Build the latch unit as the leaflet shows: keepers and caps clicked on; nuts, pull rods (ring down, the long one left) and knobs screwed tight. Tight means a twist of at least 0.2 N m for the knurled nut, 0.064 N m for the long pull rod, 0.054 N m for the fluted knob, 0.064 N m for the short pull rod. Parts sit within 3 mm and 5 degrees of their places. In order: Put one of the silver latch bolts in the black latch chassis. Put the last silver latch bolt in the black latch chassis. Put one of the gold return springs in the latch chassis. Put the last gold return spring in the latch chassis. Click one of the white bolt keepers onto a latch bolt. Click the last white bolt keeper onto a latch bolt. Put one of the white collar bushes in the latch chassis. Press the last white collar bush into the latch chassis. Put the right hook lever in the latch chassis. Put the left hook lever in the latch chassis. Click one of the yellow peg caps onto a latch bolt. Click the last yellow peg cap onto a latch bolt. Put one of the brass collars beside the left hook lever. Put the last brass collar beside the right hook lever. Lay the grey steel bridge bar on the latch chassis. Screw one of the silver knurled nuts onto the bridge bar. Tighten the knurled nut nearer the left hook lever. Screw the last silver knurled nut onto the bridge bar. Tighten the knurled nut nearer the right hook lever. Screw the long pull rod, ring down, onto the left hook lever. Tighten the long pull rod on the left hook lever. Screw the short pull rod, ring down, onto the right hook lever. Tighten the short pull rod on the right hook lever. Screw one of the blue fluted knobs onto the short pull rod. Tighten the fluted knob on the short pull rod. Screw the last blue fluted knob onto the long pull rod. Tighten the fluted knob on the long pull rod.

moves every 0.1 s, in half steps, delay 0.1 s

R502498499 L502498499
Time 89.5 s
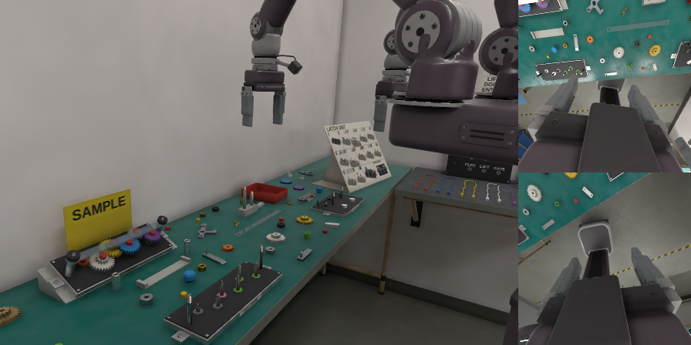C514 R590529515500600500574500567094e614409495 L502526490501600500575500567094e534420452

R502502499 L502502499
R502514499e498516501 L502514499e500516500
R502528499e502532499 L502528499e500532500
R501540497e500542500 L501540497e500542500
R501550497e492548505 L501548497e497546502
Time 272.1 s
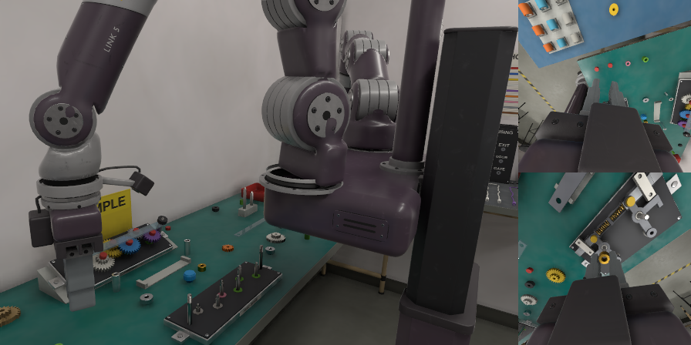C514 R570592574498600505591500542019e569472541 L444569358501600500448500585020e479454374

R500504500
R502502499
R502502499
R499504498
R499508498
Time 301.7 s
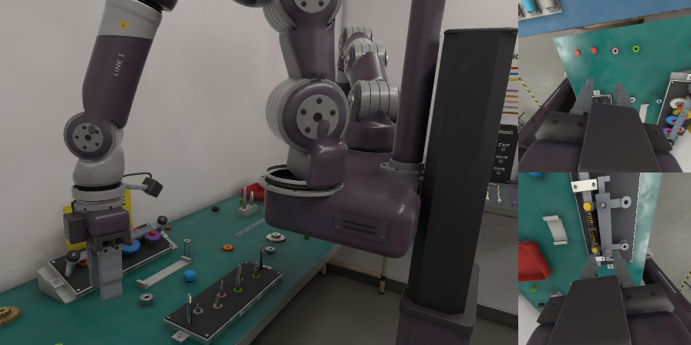C514 R567585575500600502591501459031e567467539 L444577380501600499434501575039e473458385

R425462399498468501500 L502548620503474501500
R424462397498468501500 L501550616504474502500
R425464399498470501500 L502552606504476502500
R429466401498470501500 L502548580503480501500
R432466406497472502500 L502544544503488501500
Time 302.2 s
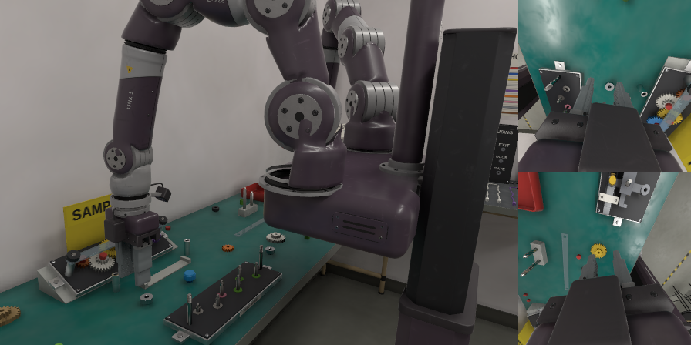C514 R546575548500600502599500487031e552452524 L444591411501600498418502557039e466468406

R444472422497476502500 L503530515
R461480444498484501500 L502514503
R479488468498490501500 L503502501503498501500
R491494487
hold
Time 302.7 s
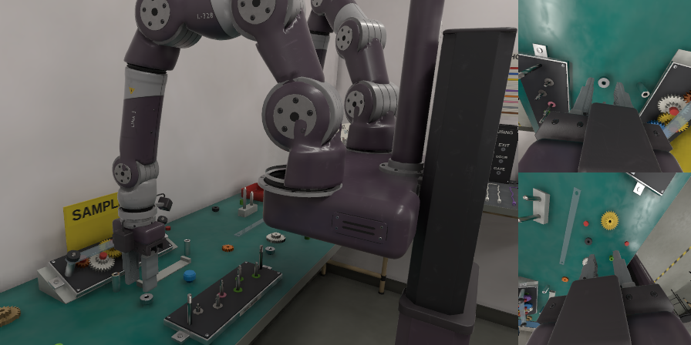C514 R533569530500600502600500506031e544445511 L444598417501600499415501552039e463474410

R500500500
hold
hold
hold
L501498497
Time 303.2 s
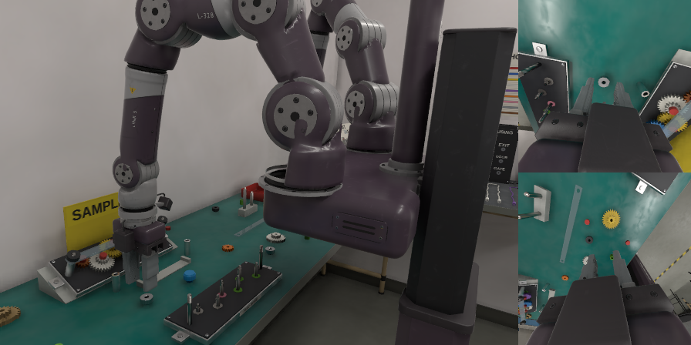C514 R533569530500600501600500506031e543445511 L444598417501600500414501552039e463474410

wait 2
L501500497
hold
L503502501
L507518510
L512534518
L509538513500502500500
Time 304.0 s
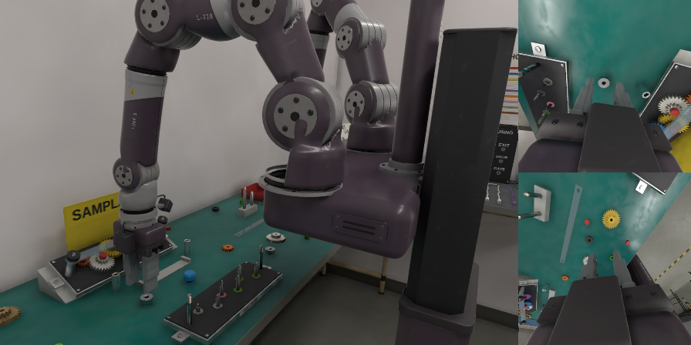C514 R533569530499600501600500506031e543445511 L445600418501600500414501552039e463476411

L505534504
L503526498
L501518497501500502500
L502508499
hold
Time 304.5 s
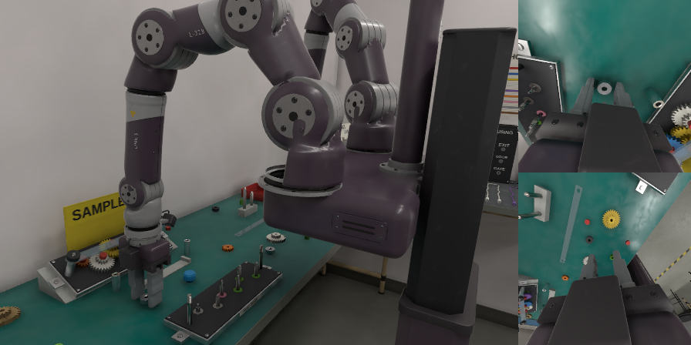C514 R533569530499600501600500506031e544445511 L446609420501600500415501552039e460484414

L502498499
hold
L502500499500500500494
hold
L500498500500500500494
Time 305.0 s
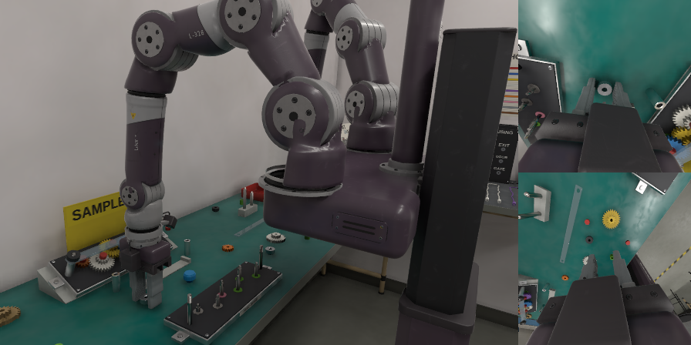C514 R533569530499600501600500506031e544445511 L446609420501600500415501552035e460484414

hold
L501498497500500500494
hold
L502500499500500500494
hold
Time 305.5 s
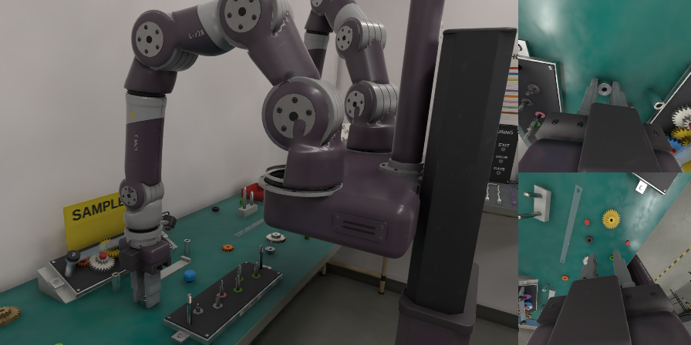C514 R533569530499600501600500506031e544445511 L446609420501600499415501552025e460484414

L502496499500500500494
L502484499
L500468500
L502448499
L505436504500498500500
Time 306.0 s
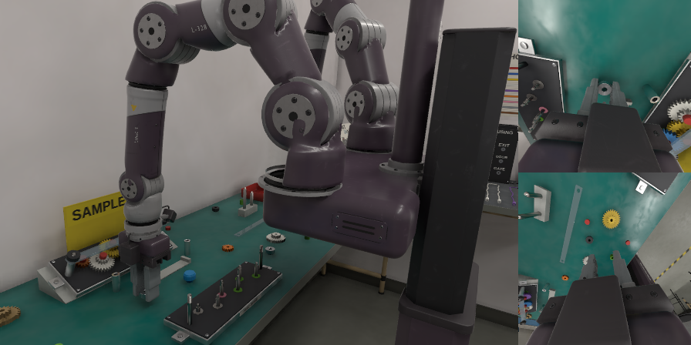C514 R533569530500600501600500506031e543445511 L446604420500600500415501552025e461481413

L524440537500492500500
L543450574500484500500
L555464596502478499500
L562476603501478497500
L565482603501478497500
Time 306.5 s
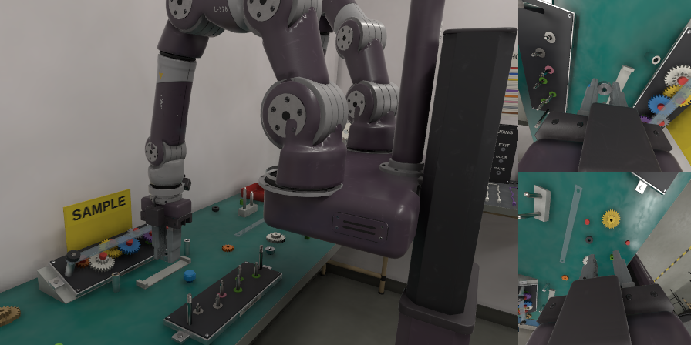C514 R533569530500600501600500506031e543445511 L455591436499600499409500541025e472469421

L565482603503478498500
L564482602503478498500
L563482605502478499500
L565482603502478499500
L564482602503478498500
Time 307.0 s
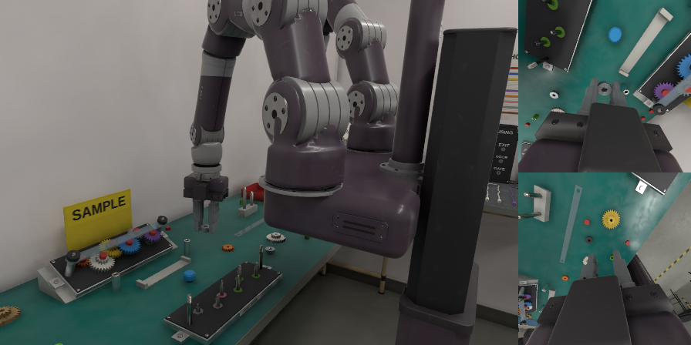C514 R533569530500600501600500506031e543445511 L472587464499600498402500522025e487467436

L556482595503480498500
L550484584502482499500
L537488562502486499500
L525494539502490499500
L514496517
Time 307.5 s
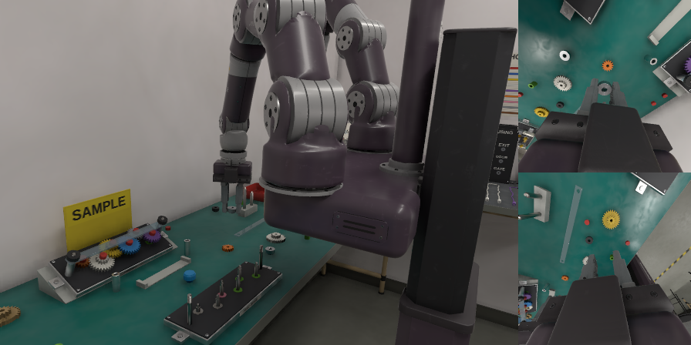C514 R533569531499600501600500506031e543445511 L484583485500600499400500506025e497469447

hold
hold
hold
B500498500
B498493500
B496485500
